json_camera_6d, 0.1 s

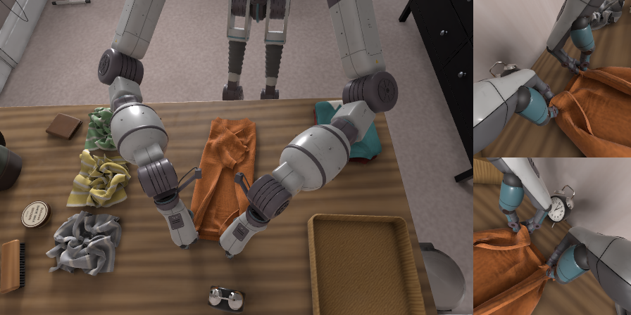R -139 238 822, 5 41 91, 25 88 -41, 0, tips 21 45 153, 30 64 155, 4 57 153. L 1 254 808, 6 40 91, 64 -71 28, 0, tips 24 -52 151, 31 -72 154, 6 -67 152. Base. Camera 1641, -6 -41 -91
{"right": {"position": [-0.139, 0.238, 0.822], "rotation": [0.966, -0.250, 0.059, 0.252, 0.878, -0.407], "gripper": 0.000, "thumb": [0.021, 0.045, 0.153], "index": [0.030, 0.064, 0.155], "middle": [0.004, 0.057, 0.153]}, "left": {"position": [0.001, 0.254, 0.808], "rotation": [-0.765, -0.570, 0.300, 0.642, -0.715, 0.278], "gripper": 0.000, "thumb": [0.024, -0.052, 0.151], "index": [0.031, -0.072, 0.154], "middle": [0.006, -0.067, 0.152]}, "base": [0.000, 0.000, 0.000]}

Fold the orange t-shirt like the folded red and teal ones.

{"right": {"position": [-0.140, 0.239, 0.826], "rotation": [0.967, -0.250, 0.058, 0.252, 0.880, -0.403], "gripper": 0.000, "thumb": [0.026, 0.083, 0.137], "index": [0.028, 0.037, 0.142], "middle": [0.007, 0.049, 0.148]}, "left": {"position": [0.003, 0.256, 0.811], "rotation": [-0.765, -0.570, 0.301, 0.642, -0.718, 0.270], "gripper": 0.000, "thumb": [0.026, -0.081, 0.137], "index": [0.029, -0.048, 0.144], "middle": [0.007, -0.059, 0.148]}, "base": [0.000, 0.000, 0.000]}
